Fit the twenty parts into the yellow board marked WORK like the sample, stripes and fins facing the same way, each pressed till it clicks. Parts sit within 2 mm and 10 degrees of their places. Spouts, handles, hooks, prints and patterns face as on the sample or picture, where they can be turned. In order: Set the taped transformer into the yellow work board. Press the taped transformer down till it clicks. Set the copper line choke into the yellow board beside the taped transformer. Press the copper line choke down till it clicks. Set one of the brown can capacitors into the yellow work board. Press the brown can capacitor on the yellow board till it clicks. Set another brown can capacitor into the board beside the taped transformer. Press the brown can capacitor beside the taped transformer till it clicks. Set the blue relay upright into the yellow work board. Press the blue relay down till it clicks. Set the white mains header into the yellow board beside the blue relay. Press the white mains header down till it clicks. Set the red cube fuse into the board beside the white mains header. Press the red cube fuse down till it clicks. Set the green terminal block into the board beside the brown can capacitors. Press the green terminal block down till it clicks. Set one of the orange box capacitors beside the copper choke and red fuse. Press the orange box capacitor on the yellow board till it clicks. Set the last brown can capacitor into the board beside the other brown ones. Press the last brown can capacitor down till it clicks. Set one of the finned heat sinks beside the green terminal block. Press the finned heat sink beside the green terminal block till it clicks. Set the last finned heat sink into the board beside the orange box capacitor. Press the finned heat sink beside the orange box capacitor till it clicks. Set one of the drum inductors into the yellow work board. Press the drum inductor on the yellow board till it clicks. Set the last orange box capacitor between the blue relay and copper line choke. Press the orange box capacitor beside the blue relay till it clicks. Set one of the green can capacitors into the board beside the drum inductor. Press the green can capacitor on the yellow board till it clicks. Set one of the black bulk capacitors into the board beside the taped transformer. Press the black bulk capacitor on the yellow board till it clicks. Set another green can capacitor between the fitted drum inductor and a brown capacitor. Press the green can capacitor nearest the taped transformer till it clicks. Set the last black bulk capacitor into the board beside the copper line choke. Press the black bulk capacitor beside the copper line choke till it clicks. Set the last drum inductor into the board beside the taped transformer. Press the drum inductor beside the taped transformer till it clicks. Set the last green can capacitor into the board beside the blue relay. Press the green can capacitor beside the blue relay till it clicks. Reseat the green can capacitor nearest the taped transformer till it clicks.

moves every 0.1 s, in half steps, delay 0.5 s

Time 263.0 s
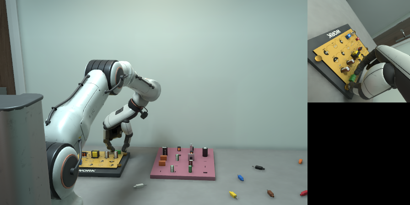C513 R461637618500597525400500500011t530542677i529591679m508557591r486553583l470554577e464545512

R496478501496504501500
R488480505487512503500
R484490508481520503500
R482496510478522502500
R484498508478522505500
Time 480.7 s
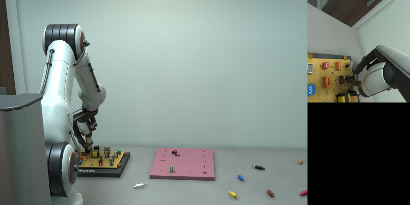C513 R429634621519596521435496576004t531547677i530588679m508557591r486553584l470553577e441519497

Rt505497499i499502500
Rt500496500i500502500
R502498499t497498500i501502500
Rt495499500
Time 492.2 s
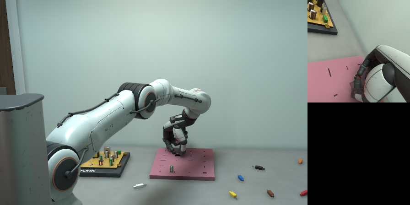C513 R522647621504600505445497584001t525549655i526581657m509562605r486557594l470556585e487563508

Rt500504498i500496498m500500495r500500496l501500496
Rm500500495r500500496l501501496
hold
Rm500500496r500501496l500501497
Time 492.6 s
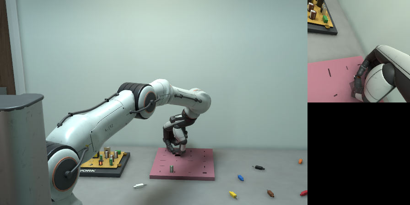C513 R522646621504600505445498584000t524550655i526580657m509562604r486557593l470556583e487563508

hold
hold
Ri501496498m500501498r499502498l500501499
hold
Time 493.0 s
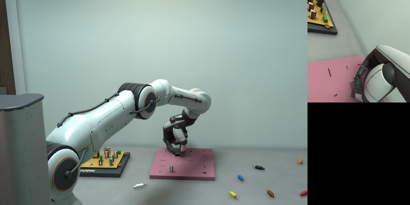C513 R522647621504600505445498584000t524550654i526580657m509562598r486557587l470557578e487563508

hold
hold
hold
hold
hold
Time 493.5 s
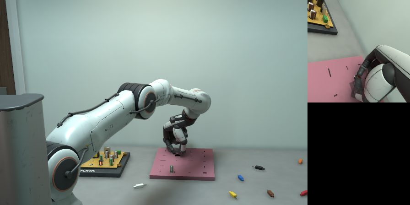C513 R522647621504600505445498584000t524550654i526580657m509563594r486558584l469558576e487563508

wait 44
R499496498t501504500i501495498
hold
R499496498
R499496498
R497496497
R497494497
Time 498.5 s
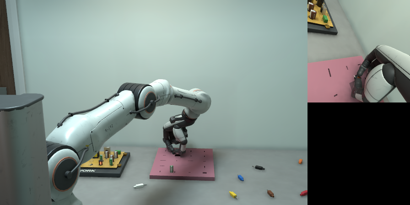C513 R522646621504600505445498584000t524550655i526580657m509563594r485559584l469558576e487563508

R499494498
R499494498
hold
R499496498
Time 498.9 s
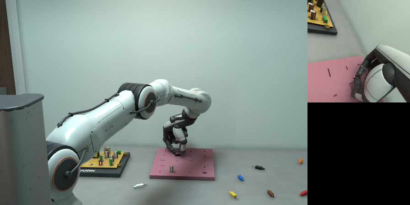C513 R522646621504600505445498584000t525550656i526579657m509563594r485559584l469558576e487562508

hold
hold
hold
hold
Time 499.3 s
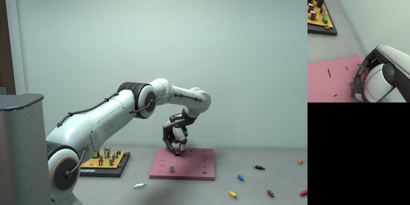C513 R522645621504600505445497584000t525550656i526579657m509563594r485559584l469558576e487562508

hold
hold
hold
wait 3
R499494498
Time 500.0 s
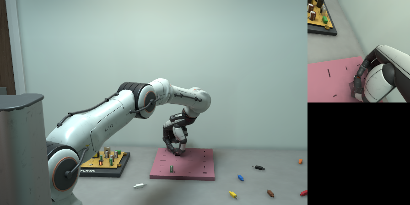C513 R522645621504600505445498584000t525550656i526579657m509563594r485559584l469558576e487562508

R500492497
R500492494
R501494489500502500500
R503496482500506500500
R507498474500510500500
R509498464500512500500
R511496457500514500500
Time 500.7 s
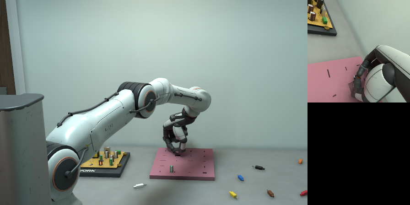C513 R522645621504600505445498584000t525550656i526579657m509563594r485559584l469558576e487561508

R513496450500518500500
R515498446500520500500
R515498440500520500500
R517498436500522500500t499504498i500496498
